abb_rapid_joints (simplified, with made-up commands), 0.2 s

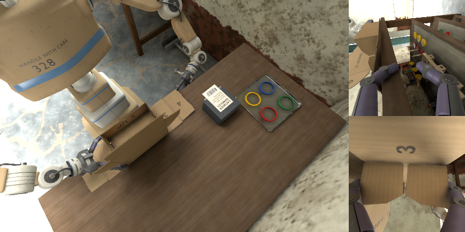R joints 93 39 -121 93 -12 24 -21, 445 -94 860, 7 79 -61, -100 9 0, 126, tips 0 -87 137, 0 79 142. L joints 51 53 -97 57 7 65 47, 420 286 771, 22 -94 -27, 2 28 -96, 34, tips 0 27 146, 0 -24 146. Torso joints 447. Base. Camera 734 3 1585, -28 23 -93, 70 71 -3
T_ROB_R: MoveAbsJ [93.5,38.9,-120.7,92.8,-12.2,24.0,-20.9], v10, fine, tool0;
T_ROB_R: g_MoveTo 126.1;
T_ROB_R: Set_thumb [0.0,-87.3,137.1];
T_ROB_R: Set_index [0.0,79.2,142.1];
T_ROB_L: MoveAbsJ [50.9,53.0,-97.1,57.1,6.7,65.4,47.2], v10, fine, tool0;
T_ROB_L: g_MoveTo 33.6;
T_ROB_L: Set_thumb [0.0,26.5,146.4];
T_ROB_L: Set_index [0.0,-23.7,145.8];
Set_torso [446.7];
Set_base [0.0,0.0,0.0];

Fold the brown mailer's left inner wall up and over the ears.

T_ROB_R: MoveAbsJ [92.8,38.4,-120.8,91.9,-12.1,24.3,-21.0], v20, fine, tool0;
T_ROB_R: Set_thumb [0.0,-69.8,144.9];
T_ROB_R: Set_index [0.0,51.0,150.3];
T_ROB_L: MoveAbsJ [63.8,61.1,-105.5,73.6,0.0,54.0,45.1], v400, fine, tool0;
T_ROB_L: g_MoveTo 35.7;
T_ROB_L: Set_index [0.0,-26.2,146.4];
